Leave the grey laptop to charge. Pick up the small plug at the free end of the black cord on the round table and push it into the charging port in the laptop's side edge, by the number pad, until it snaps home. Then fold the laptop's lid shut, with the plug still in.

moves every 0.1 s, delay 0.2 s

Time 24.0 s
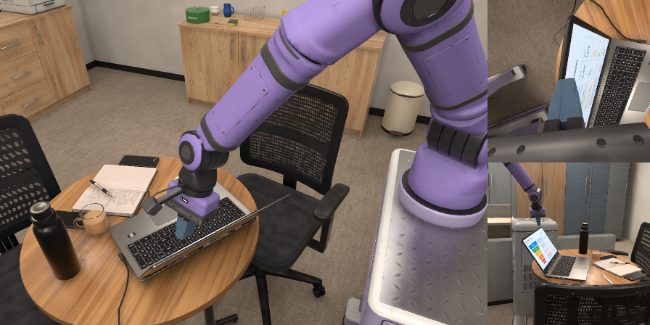C536 R470643378475596485417487554000e550517365

R505534495e481518497
R501528501500499500500
R500515503
R501504501
hold
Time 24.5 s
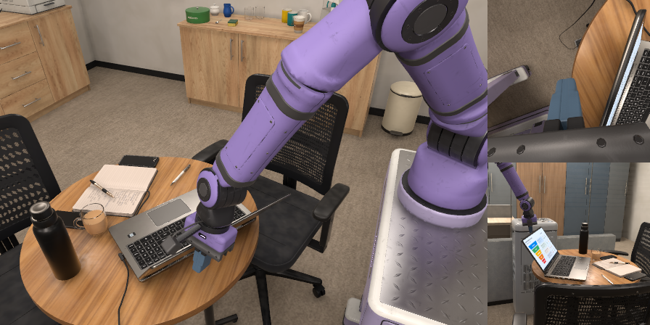C536 R474659372475596485416487553000e543524364

hold
R495492507
R490486515500501501500
R487484520500502501500
R486484522501502501500
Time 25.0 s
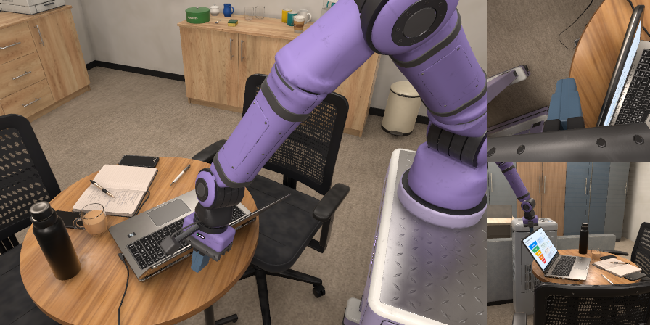C536 R472657376475595485417486554000e543523365

R481482529501503501500
R478482536501504502500
R476485539501504502500e490503512
R476488540501503502500e487506511
R474491541501504502500
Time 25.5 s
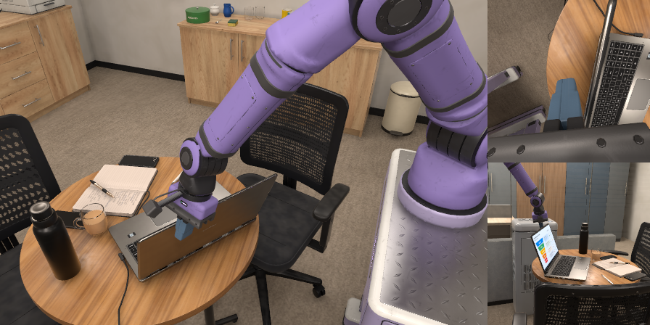C536 R462648391472595488420484558000e541522371

R475495541501504502500
R475500541501504502500
R475504541501504502500
R476509540501504502500
R476514540502504502500
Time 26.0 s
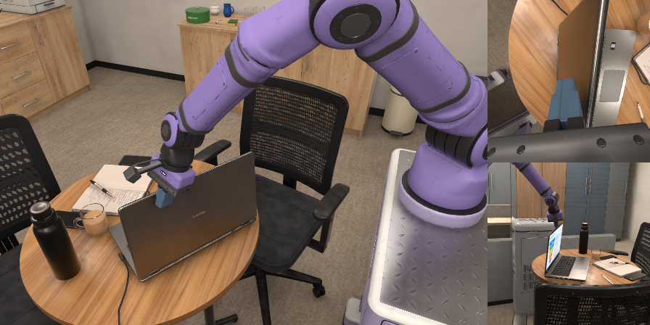C536 R447647413468594491425481564000e531528379

R477518538502504502500e475527515
R479522536501504502500
R481527533501504502500
R483531532501505502500
R485534528501505502500
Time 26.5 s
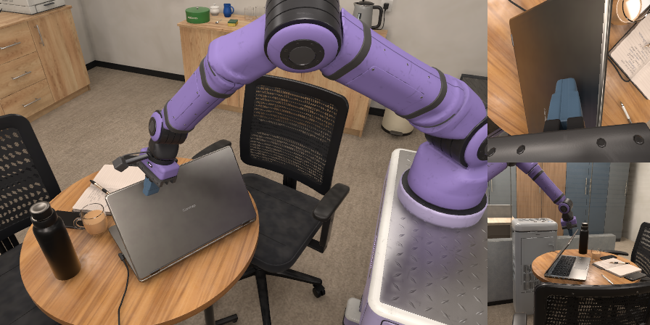C536 R435658433465594496431477568000e517542390

R486536526501504502500
R486537526501504502500e481535519
R487536524500504502500e483535519
R489533521500503502500e486532518
R492527517500502502500e489526515
